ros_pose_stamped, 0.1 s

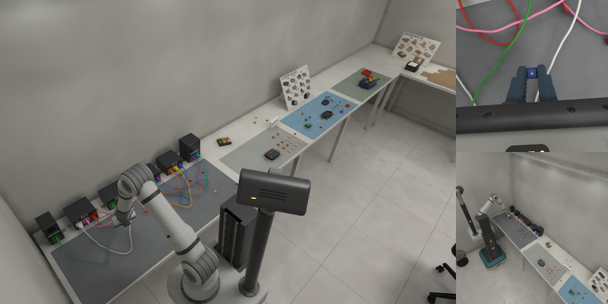R 103 -565 79, -6 -42 -91, -99 14 0, 15. Base. Camera 422 421 1419, -56 -50 -66, -70 71 6
pose: {position: {x: 0.1029, y: -0.5648, z: 0.0788}, orientation: {x: 0.642, y: -0.736, z: 0.141, w: 0.164}}
gripper: {position: 0.0145}
base: {forward: 0.0000, left: 0.0000, turn_left: 0.000}

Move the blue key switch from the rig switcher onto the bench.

pose: {position: {x: 0.1026, y: -0.5646, z: 0.0784}, orientation: {x: 0.642, y: -0.736, z: 0.141, w: 0.164}}
gripper: {position: 0.0088}
base: {forward: 0.0002, left: 0.0000, turn_left: 0.000}
